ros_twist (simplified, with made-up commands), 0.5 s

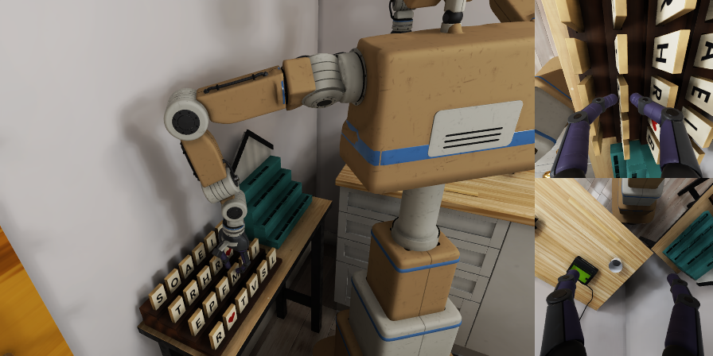R 397 -101 1304, 0 0 -100, 0 100 0, 126, tips 0 -74 146, 0 74 147. L 73 524 892, 8 11 -99, 61 78 14, 18, tips 0 17 146, 0 -17 147. Base. Camera -705 515 1646, 85 -12 -51, -18 -98 -6

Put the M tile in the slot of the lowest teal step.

right_twist: {linear: {x: -0.001, y: 0.000, z: 0.000}, angular: {x: 0.00, y: 0.00, z: 0.00}}
right_gripper: {position: 0.126}
right_thumb: {thumb_x: 0.000, thumb_y: 0.000, thumb_z: 0.000}
right_index: {index_x: 0.000, index_y: 0.000, index_z: 0.000}
left_twist: {linear: {x: -0.002, y: -0.001, z: -0.005}, angular: {x: 0.00, y: 0.00, z: 0.00}}
left_gripper: {position: 0.000}
left_thumb: {thumb_x: 0.000, thumb_y: -0.009, thumb_z: 0.000}
left_index: {index_x: 0.000, index_y: 0.009, index_z: -0.002}
cmd_vel: {linear: {x: 0.000, y: 0.000}, angular: {z: 0.000}}
